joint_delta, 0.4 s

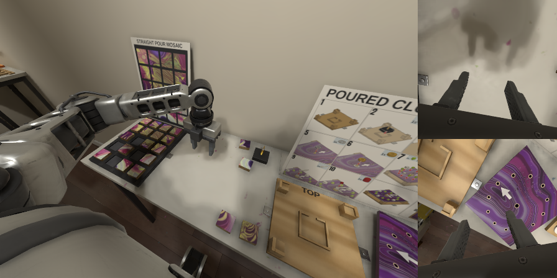R joints 78 87 -71 133 -85 96 3, 297 -324 132, 0 0 -100, 69 -72 0, 58. L joints 68 48 -70 111 77 -98 56, 412 197 60, 0 0 -100, -5 -100 0, 58. Torso joints 377. Base. Head 25 44. Camera 115 35 434, 65 30 -69, 42 -91 0

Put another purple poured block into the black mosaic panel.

R500500500500500499500500 L531282476368467476563500 B500500500 E499500
